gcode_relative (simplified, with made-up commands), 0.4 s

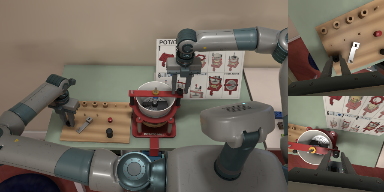R 519 78 215, 0 -1 -100, 6 -100 1, 41. L 466 566 25, 0 0 -100, -25 -97 0, 26. Base. Camera -299 214 1131, 65 1 -76, 3 -100 1

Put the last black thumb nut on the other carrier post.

T2 G91 G1 X5.2 Y-35.0 Z54.9 A-0.1 B-0.1 C1.4 S14.6
